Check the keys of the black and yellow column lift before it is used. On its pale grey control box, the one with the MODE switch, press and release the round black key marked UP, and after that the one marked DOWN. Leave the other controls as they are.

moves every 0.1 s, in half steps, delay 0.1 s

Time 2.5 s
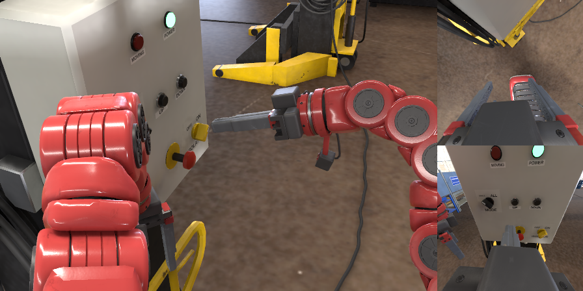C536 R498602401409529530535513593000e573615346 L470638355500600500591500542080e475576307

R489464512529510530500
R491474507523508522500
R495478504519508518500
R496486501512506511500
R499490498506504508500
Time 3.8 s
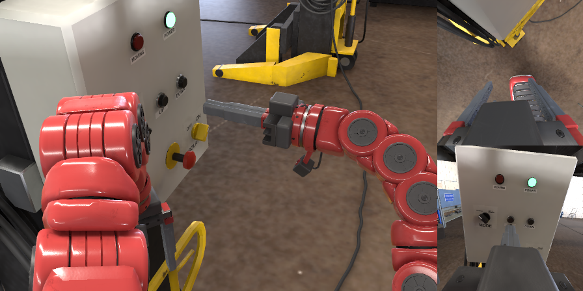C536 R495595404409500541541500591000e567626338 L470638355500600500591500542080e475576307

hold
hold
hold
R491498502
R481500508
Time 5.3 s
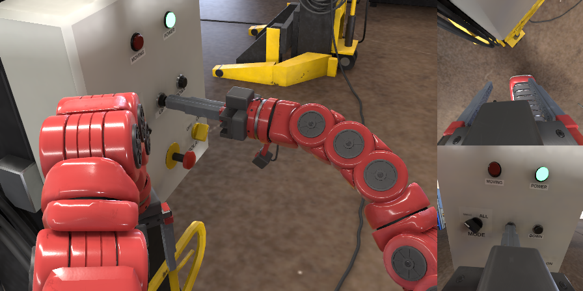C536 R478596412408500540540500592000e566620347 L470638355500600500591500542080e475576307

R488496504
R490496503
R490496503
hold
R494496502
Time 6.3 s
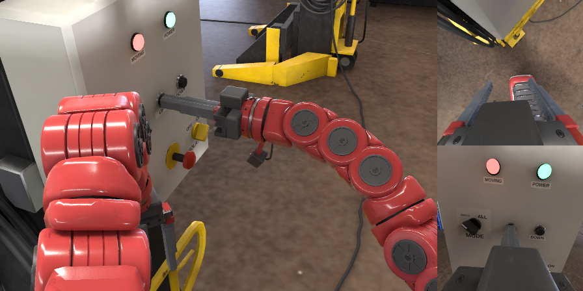C536 R477596412408500540540500592000e566618349 L470638355500600500591500542080e475576307

hold
hold
R502496496
R512496493
R527496492
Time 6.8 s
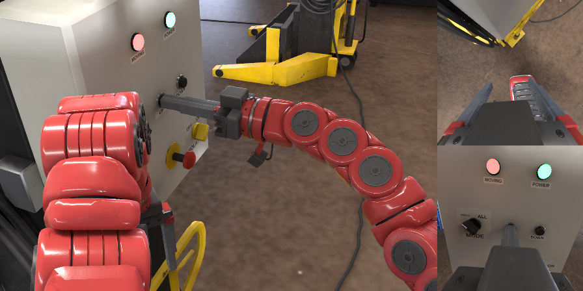C536 R477596412408500540540500592000e566618349 L470638355500600500591500542080e475576307

R537496496
R546494509
R549496522
R545496543 L503496498
R536498558
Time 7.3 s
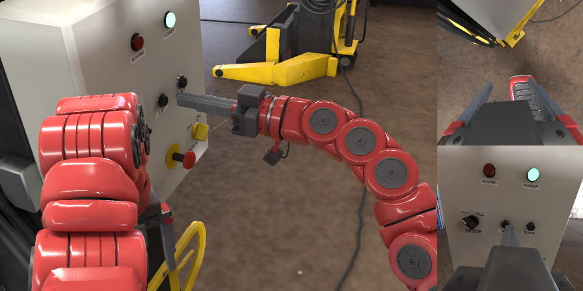C536 R485596414409500540540500591000e568621348 L470638355500600500591500542080e475576307

R522498562
R505498555
R492496542
R483494529
R477498516
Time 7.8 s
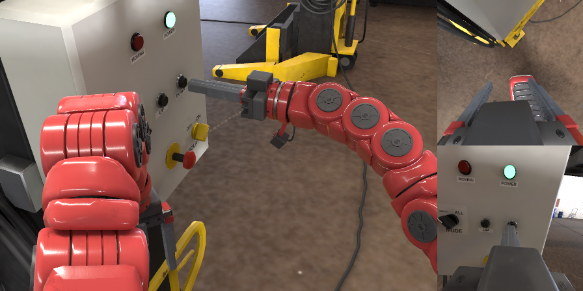C536 R487596426408500540540500592000e575615358 L470638356500600500591500542080e475576307

R478494510
R483496508
R488498504
hold
hold
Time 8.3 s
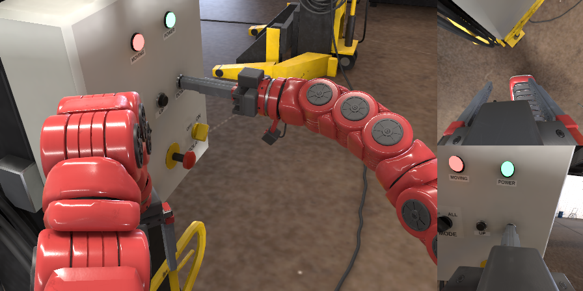C536 R484596428408500540540500592000e573611361 L470637355500600500591500542080e475576307

R493498503
hold
L499500498
hold
hold
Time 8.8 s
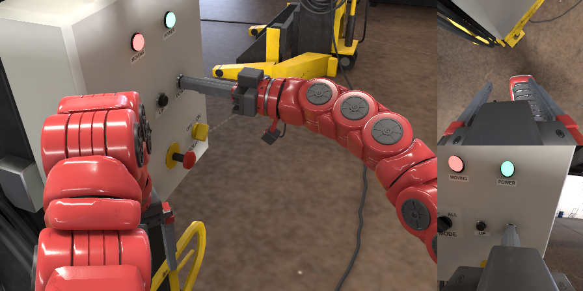C536 R484596428408500540540500592000e573611361 L470637355500600500591500542080e475576307

hold
hold
hold
R502500499
R514500492500502500540
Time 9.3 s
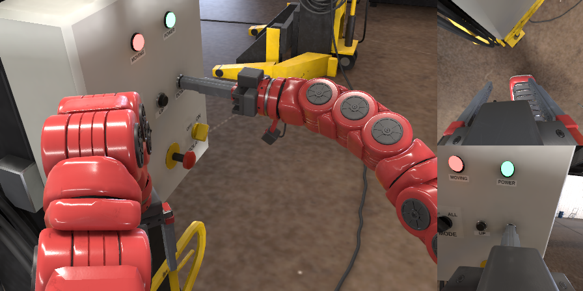C536 R484596428408500540540500592000e573611361 L470637355500600500591500542080e475576307

R533500484500502500540
R550500476500502500540e531526478
R571496467500500500540e536536471
R586490457503500500540e533542468
R590494456500498500539
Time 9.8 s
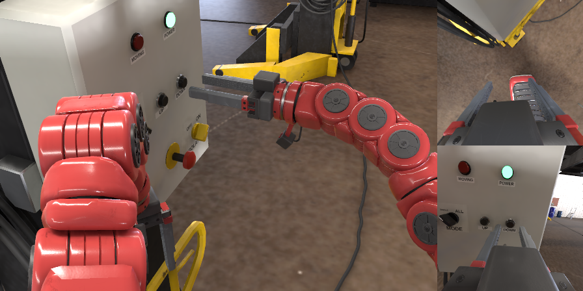C536 R492597424409500541541500591048e577616357 L470638356500600500591500542080e475576307

R581496461 L502498499
R566498470
R547498478
R529498485
R512498490
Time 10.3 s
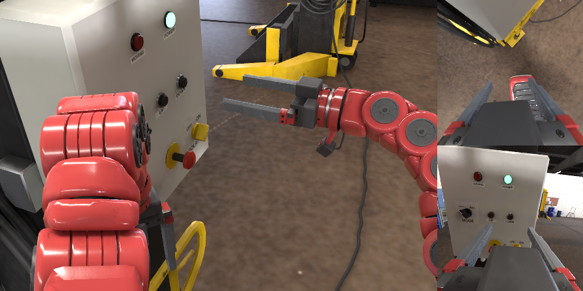C536 R507596418409500541541500591080e582624351 L470638356500600500591500542080e475576307

R505500493500500500500
hold
R500498497
R500496497
hold
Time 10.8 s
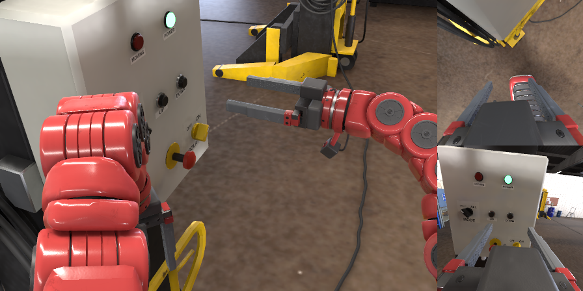C536 R508596418409500541541500591080e582625350 L470638356500600500591500542080e475576307

hold
hold
hold
hold
hold
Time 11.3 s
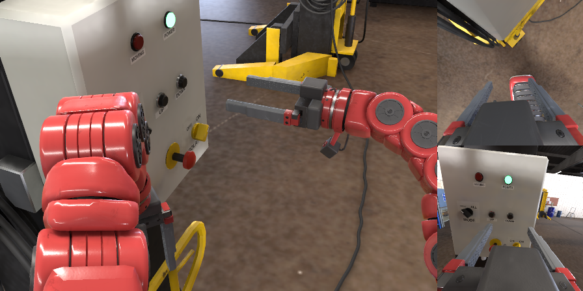C536 R508596417409500541541500591080e582625350 L470638356500600500591500542080e475576307

done
